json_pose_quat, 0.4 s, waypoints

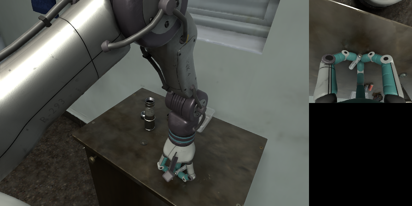R 394 -170 599, -1 0 -100, 53 85 0, 9, tips 0 -16 111, 6 4 111, -8 5 109. Camera 58 -216 1060, 77 26 -58, 33 -94 2
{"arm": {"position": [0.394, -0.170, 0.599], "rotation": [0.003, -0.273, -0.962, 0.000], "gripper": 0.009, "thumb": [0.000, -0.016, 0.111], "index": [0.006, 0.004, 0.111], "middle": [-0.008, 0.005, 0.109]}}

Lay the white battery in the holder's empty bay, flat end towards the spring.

{"arm": {"position": [0.395, -0.170, 0.604], "rotation": [0.004, -0.273, -0.962, 0.000], "gripper": 0.000, "thumb": [0.000, -0.012, 0.109], "index": [0.002, 0.001, 0.108], "middle": [-0.007, 0.004, 0.108]}}
